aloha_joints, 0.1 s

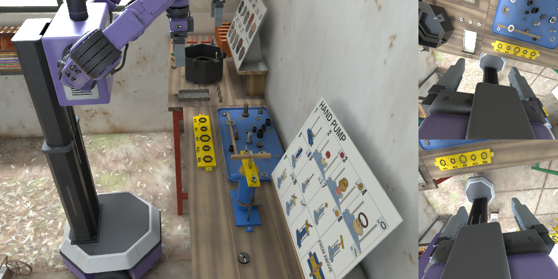R joints 151 56 64 116 -6 -125 100, 369 -209 452, 0 0 -100, 0 -100 0, 94. L joints 144 20 44 76 -4 -105 67, 542 152 434, 0 0 -100, 0 -100 0, 94. Torso joints 808. Base. Camera 314 -1242 931, 12 78 -62, 99 -13 2
[2.505, 0.343, 0.774, 1.331, -0.075, -1.839, 1.176, 1.00, 2.643, 0.969, 1.123, 2.028, -0.096, -2.179, 1.750, 1.00, 0.808, 0.000, 0.000, 0.000]

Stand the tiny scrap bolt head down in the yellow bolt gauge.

[2.505, 0.341, 0.774, 1.331, -0.073, -1.840, 1.177, 1.00, 2.645, 0.970, 1.122, 2.029, -0.094, -2.181, 1.751, 1.00, 0.808, 0.055, -0.001, -0.052]
